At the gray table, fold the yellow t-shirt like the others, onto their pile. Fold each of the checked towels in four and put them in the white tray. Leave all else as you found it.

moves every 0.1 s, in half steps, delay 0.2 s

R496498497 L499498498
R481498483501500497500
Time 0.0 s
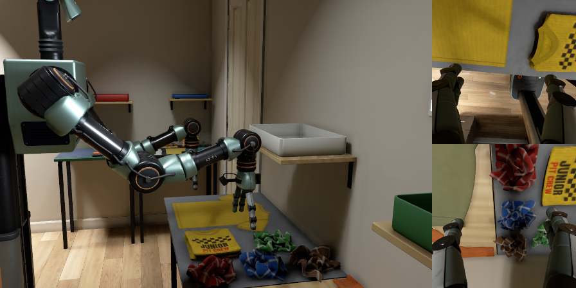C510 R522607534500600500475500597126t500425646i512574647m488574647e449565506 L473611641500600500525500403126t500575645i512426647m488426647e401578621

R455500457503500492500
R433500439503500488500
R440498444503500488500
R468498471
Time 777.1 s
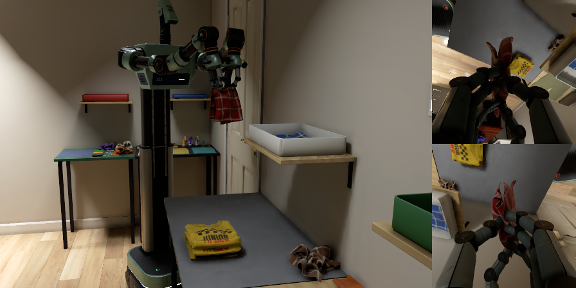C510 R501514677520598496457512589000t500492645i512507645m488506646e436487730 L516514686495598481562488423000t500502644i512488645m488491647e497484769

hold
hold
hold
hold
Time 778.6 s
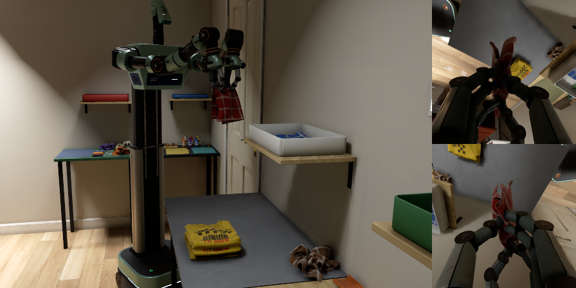C510 R501514684520598498448512584000t500492645i512507645m488506646e431487730 L515514694497598481570488429000t500502644i512488645m488491647e489485774

B474438558
B474438558
B476443554
B478449549
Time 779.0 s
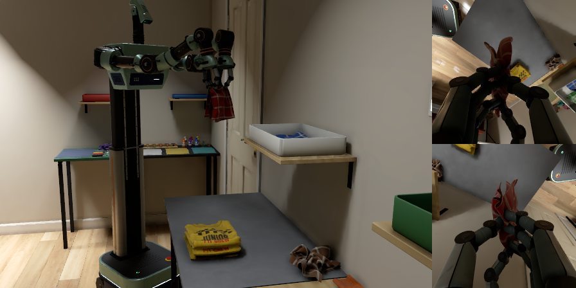C510 R495514694520598501435512575000t500492645i512507645m488506646e420487728 L508514707501598480580488442000t500502644i512488645m488491647e470484781

B481457541
B485467531
B490478521
B495490511
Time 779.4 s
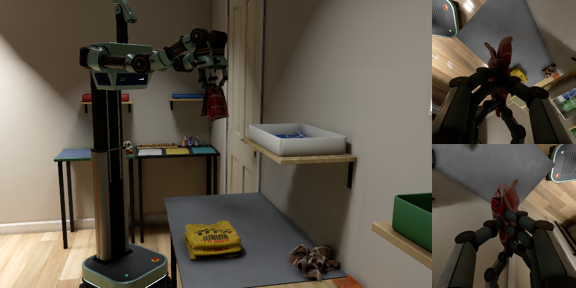C510 R490513701520598504425512566000t500493645i512507645m488506646e411486726 L501514716503598481587488453000t500501644i512488645m488491647e453484785

B498494506
B498489509
B497478518
B496466527
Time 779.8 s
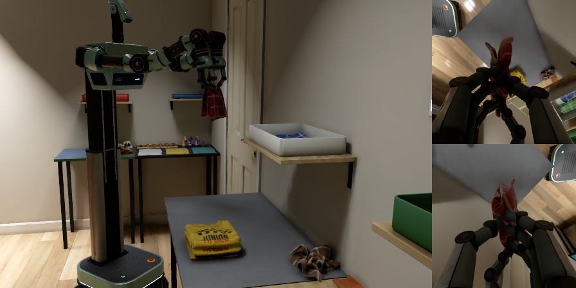C510 R491514703520598505423512563000t500493645i512507645m488506646e409486725 L500514718504598481589488456000t500501644i512488645m488491647e449484786

B495457534
B493448540
B492441546
B493435551
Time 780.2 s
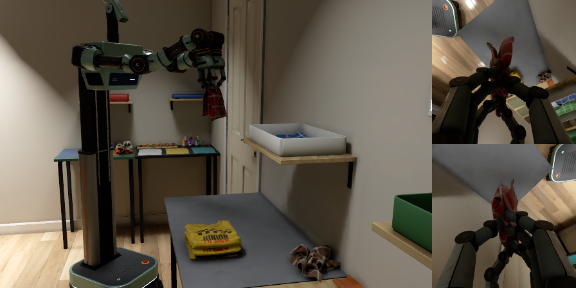C510 R490513704519598506418512556000t500493645i512507645m488506646e407487719 L498514720505598481592488463000t500501644i512488645m488491647e442484783

B493432555
B493431556
B493431556
B493430556
